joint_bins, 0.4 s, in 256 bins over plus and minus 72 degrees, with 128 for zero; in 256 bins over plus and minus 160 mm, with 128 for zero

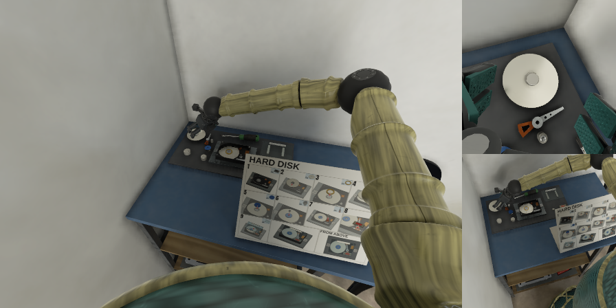R joints 97 25 65 89 70 40 47, 919 31 77, 50 29 -81, 51 -86 1, 107. Torso joints 669. Base. Head -8 46. Camera 130 -11 698, 69 -9 -72, -13 -99 0

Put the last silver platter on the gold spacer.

124 121 130 114 143 122 104 243 128 128 128 128 128 128
